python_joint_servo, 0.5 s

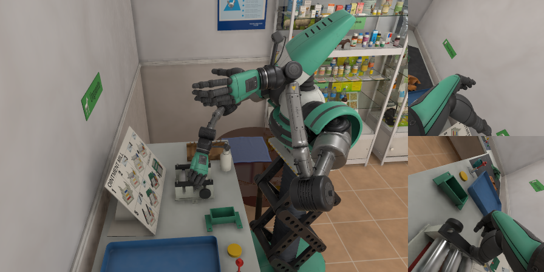R joints 43 44 -61 116 48 -55 -23, 439 -41 107, 38 -8 -92, 21 98 0, 20, tips 9 22 123, 15 69 125, 7 43 74, -10 40 66, -21 39 59. L joints 76 46 -16 127 43 -95 124, 452 195 674, 74 -66 -11, -66 -75 3, 96, tips 15 12 123, 21 -106 124, 4 -106 125, -13 -107 122, -28 -104 102. Torso joints 335. Base. Camera 667 940 986, -22 -81 -53, -96 28 -2
right.servo_j([0.748, 0.767, -1.060, 2.020, 0.837, -0.953, -0.395])
right.gripper.move(0.020)
right.move_thumb(0.009, 0.022, 0.123)
right.move_index(0.015, 0.069, 0.125)
right.move_middle(0.007, 0.043, 0.074)
right.move_ring(-0.010, 0.040, 0.066)
right.move_little(-0.021, 0.039, 0.059)
left.servo_j([1.334, 0.795, -0.282, 2.217, 0.748, -1.656, 2.164])
left.gripper.move(0.096)
left.move_thumb(0.015, 0.012, 0.123)
left.move_index(0.021, -0.106, 0.124)
left.move_middle(0.004, -0.106, 0.125)
left.move_ring(-0.013, -0.107, 0.122)
left.move_little(-0.028, -0.104, 0.102)
torso.move(0.335)
base.move(0.000, 0.000, 0.000)

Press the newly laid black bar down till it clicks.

right.servo_j([0.731, 0.763, -1.071, 1.967, 0.862, -0.904, -0.436])
right.gripper.move(0.004)
right.move_thumb(0.026, 0.026, 0.124)
right.move_index(0.015, 0.071, 0.125)
right.move_middle(0.007, 0.043, 0.073)
right.move_little(-0.021, 0.039, 0.060)
left.servo_j([1.337, 0.789, -0.292, 2.200, 0.741, -1.646, 2.158])
torso.move(0.333)
